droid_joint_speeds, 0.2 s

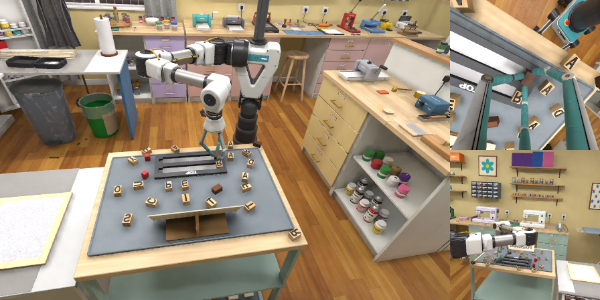R joints 98 46 -92 118 97 -89 -32, 521 -146 35, -8 3 -100, -24 97 5, 26, tips 0 -8 199, 23 12 200, -22 12 200. Torso joints 291. Base. Camera 1327 -64 721, -78 -4 -63, -10 99 6

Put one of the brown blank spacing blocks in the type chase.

[-0.05, 0.11, -0.02, 0.23, -0.25, 0.14, 0.12, 0.93, 0.000, -0.008, 0.000, 0.000, 0.009, -0.004, -0.006, 0.003, 0.000, 0.000, 0.000, 0.000, 0.00]
